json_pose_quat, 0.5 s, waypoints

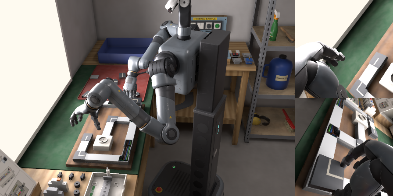R 355 45 874, 1 0 -100, -13 99 0, 25, tips 16 18 123, 26 74 125, 6 44 64, -14 42 56. L 297 504 1024, 0 0 -100, -100 0 0, 96, tips 17 13 122, 29 -106 123, 6 -107 125, -18 -107 121. Base. Camera -484 1290 1839, 43 -73 -54, -87 -49 -4
{"right": {"position": [0.355, 0.045, 0.874], "rotation": [0.005, -0.063, 0.998, 0.001], "gripper": 0.025, "thumb": [0.016, 0.018, 0.123], "index": [0.026, 0.074, 0.125], "middle": [0.006, 0.044, 0.064], "ring": [-0.014, 0.042, 0.056]}, "left": {"position": [0.297, 0.504, 1.024], "rotation": [0.001, -0.706, 0.708, 0.002], "gripper": 0.096, "thumb": [0.017, 0.013, 0.122], "index": [0.029, -0.106, 0.123], "middle": [0.006, -0.107, 0.125], "ring": [-0.018, -0.107, 0.121]}, "base": [0.000, 0.000, 0.000]}

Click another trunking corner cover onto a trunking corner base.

{"right": {"position": [0.353, 0.037, 0.866], "rotation": [0.008, -0.057, 0.997, 0.043], "gripper": 0.009, "thumb": [0.022, 0.052, 0.113], "index": [0.023, 0.042, 0.113], "ring": [-0.013, 0.042, 0.057]}, "left": {"position": [0.297, 0.503, 1.023], "rotation": [0.000, -0.707, 0.707, 0.000]}}
